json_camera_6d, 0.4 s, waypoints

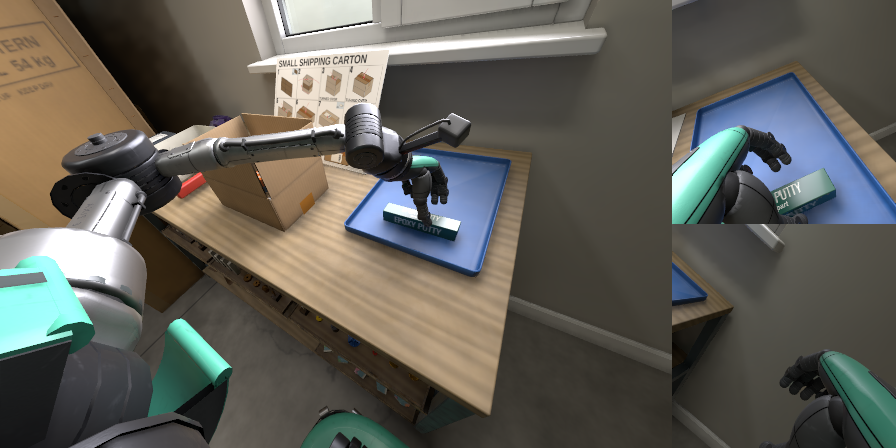R 513 9 213, 27 49 83, 34 -86 39, 61, tips 15 9 124, 21 85 125, 4 85 126, -12 85 122, -27 87 109. L 187 -29 431, 43 77 47, -55 64 -54, 54, tips 15 -12 125, 24 -81 125, 6 -82 125, -10 -41 66, -22 -39 59. Base. Head 34 31. Camera 372, -17 -70 -70
{"right": {"position": [0.513, 0.009, 0.213], "rotation": [-0.902, -0.174, 0.395, 0.337, -0.856, 0.393], "gripper": 0.061, "thumb": [0.015, 0.009, 0.124], "index": [0.021, 0.085, 0.125], "middle": [0.004, 0.085, 0.126], "ring": [-0.012, 0.085, 0.122], "little": [-0.027, 0.087, 0.109]}, "left": {"position": [0.187, -0.029, 0.431], "rotation": [0.720, 0.029, -0.693, -0.548, 0.637, -0.542], "gripper": 0.054, "thumb": [0.015, -0.012, 0.125], "index": [0.024, -0.081, 0.125], "middle": [0.006, -0.082, 0.125], "ring": [-0.010, -0.041, 0.066], "little": [-0.022, -0.039, 0.059]}, "base": [0.000, 0.000, 0.000], "head": [0.602, 0.536]}

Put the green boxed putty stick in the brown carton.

{"right": {"position": [0.513, 0.008, 0.212], "rotation": [-0.902, -0.174, 0.395, 0.337, -0.856, 0.392], "gripper": 0.061, "thumb": [0.015, 0.009, 0.124], "index": [0.021, 0.085, 0.125], "middle": [0.004, 0.085, 0.126], "ring": [-0.012, 0.084, 0.122], "little": [-0.027, 0.087, 0.109]}, "left": {"position": [0.192, -0.009, 0.451], "rotation": [0.720, 0.028, -0.694, -0.547, 0.638, -0.541], "gripper": 0.042, "thumb": [0.015, -0.022, 0.124], "index": [0.023, -0.076, 0.125], "middle": [0.006, -0.076, 0.124], "ring": [-0.010, -0.041, 0.064], "little": [-0.021, -0.039, 0.057]}, "base": [0.000, 0.000, 0.000], "head": [0.601, 0.535]}
